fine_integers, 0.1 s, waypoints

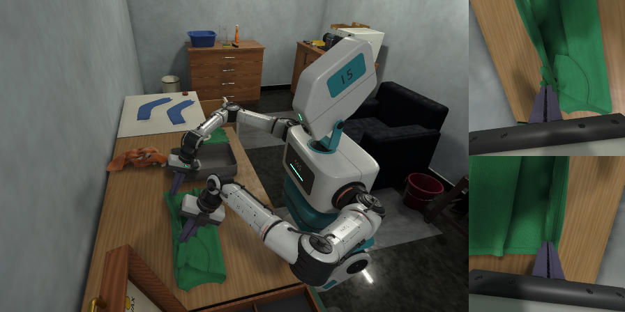R 595 -194 824, 40 7 -91, 91 3 40, 2. L 574 96 884, 46 -9 -89, -87 15 -46, 3. Base. Camera 567 648 1592, -22 -78 -58, -97 25 2
59519,-19363,82443,19708,20628,4882,179,57385,9632,88427,-17978,21357,-5379,294,0,0,0

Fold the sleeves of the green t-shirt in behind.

58941,-19389,82362,19288,20710,4796,0,56114,9571,87994,-17119,21793,-5083,0,-27,1,-3
